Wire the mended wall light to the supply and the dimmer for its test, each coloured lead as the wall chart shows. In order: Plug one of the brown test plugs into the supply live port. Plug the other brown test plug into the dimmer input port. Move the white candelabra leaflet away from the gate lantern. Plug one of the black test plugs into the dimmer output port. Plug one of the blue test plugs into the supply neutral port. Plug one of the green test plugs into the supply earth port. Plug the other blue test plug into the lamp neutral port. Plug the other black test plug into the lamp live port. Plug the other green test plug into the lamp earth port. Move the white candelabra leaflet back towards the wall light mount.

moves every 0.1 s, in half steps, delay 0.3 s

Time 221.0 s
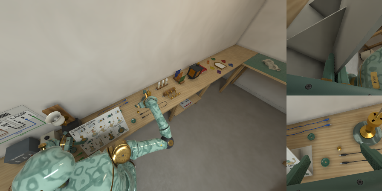C551 R491689380465578552583500556110e537687297 L371730307584550520548450428003e311719227

L528402498504506495500
L538406497503508497500
L542410498503508497500
L543422496504508495500
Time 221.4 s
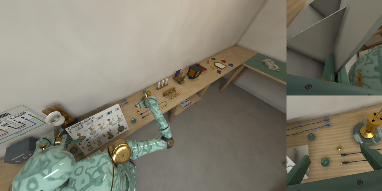C551 R491689380465578552583500556110e537687298 L373714307584551519547450428003e307712233

L537438496504508495500
L521464498
L509484498
hold
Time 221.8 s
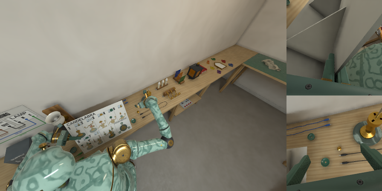C551 R491689380465578552583500556110e537687298 L381696307585551514543450425003e305703244

hold
L500498500502500494500
B500499500
B500497500
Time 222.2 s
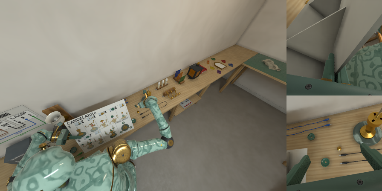C551 R491689380465578552583500556110e537687298 L384691307585551513541450424003e305700247

B499495500
B499493500
L501498498503500497500 B499491500
B499489500
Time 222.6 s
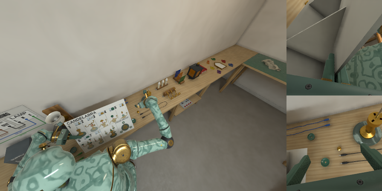C551 R491689381465578552583500556110e537687298 L384691307586550513541449424003e306701247

B498487500
B498485500
B498482500
B498480500
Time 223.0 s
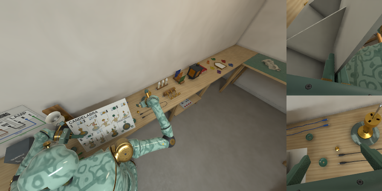C551 R495689382465578552583500556110e540687299 L387692309586550513541450424003e309701248

B497479500
B497477499
B497475499
B497473500
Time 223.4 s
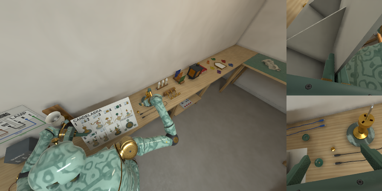C551 R501689386465578552583500556110e547687303 L394692312586550513541450424003e315701251

B496471500
B496469500
B496468500
B496466500
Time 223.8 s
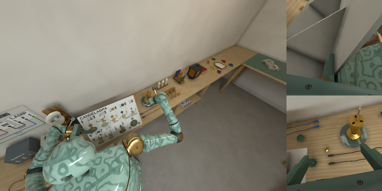C551 R511689390465578552583500556110e556687307 L403692317586550513541450424003e324701256

B496464499
B495462499
B495461500
B495460500
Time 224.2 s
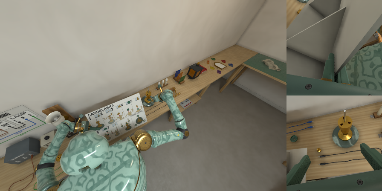C551 R523689396465578552583500556110e568687313 L415692323586550513541450424003e337701262

B495458500
B495457500
B494456499
B494455499
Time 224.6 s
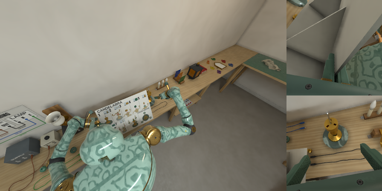C551 R537689404465578552583500556110e583687321 L430692330586550513540450423003e351701270

B494453500
B494451500
B494452499
B494450499
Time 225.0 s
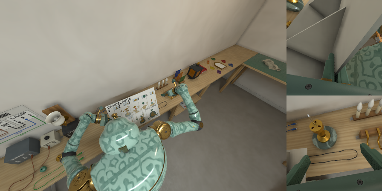C551 R554689412465578552583500556110e600687329 L447692338586550513540450423003e368701278

B494450500
B494449500
B493448500
B493447499
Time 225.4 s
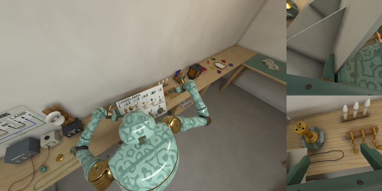C551 R573689421465578552583500555110e618687338 L466692348586550512540450423003e386701288

B493447499
B494447500
B494446500
B493445499
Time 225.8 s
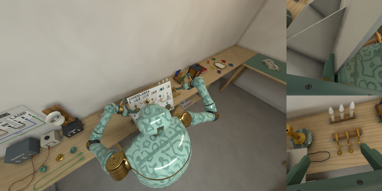C551 R593689431465578552583500555110e638687348 L485692358586550512540450423003e406701298

B493445499
L502496499 B493445500
B493445500
B493445500
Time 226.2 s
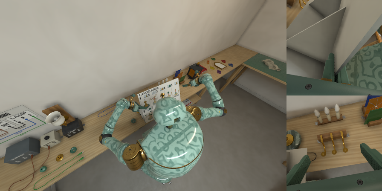C551 R613689441465578552583500555110e659687358 L506692368586550512540450423003e427701308

B493445499
B493445499
B493445499
B494446500
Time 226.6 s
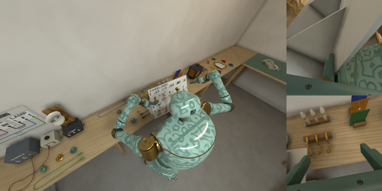C551 R632689450465578552583500555110e680687368 L524692377586550512540450423003e448701319

B494446500
B493447500
B493446499
B494448499
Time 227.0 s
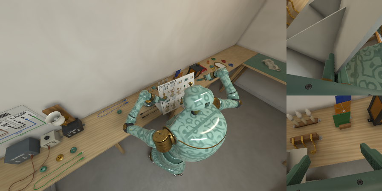C551 R656689462465578552583500555110e700687378 L548692389586550512540450423003e468701330

B494448500
B493450500
B493450499
B494451499
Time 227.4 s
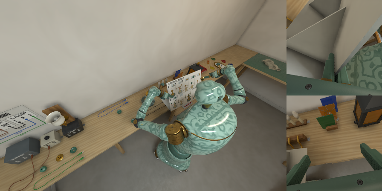C551 R676689471465578552584500555110e721687388 L568691399586550512540450423003e489701340

B495452500
B494453500
B494454500
B494455499
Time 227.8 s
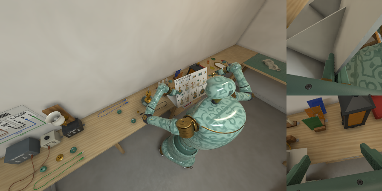C551 R695689481465578553584500555110e740687397 L587691408586550512540450423003e507701349

B495457499
B495458500
B495459500
B495461500
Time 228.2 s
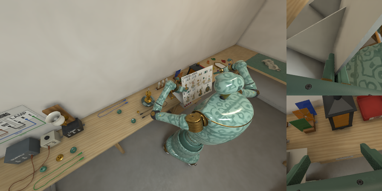C551 R713689489466578553584500555110e757687406 L605691417586550512540450423003e525701358

B495463500
B496464500
B496466499
B496467499
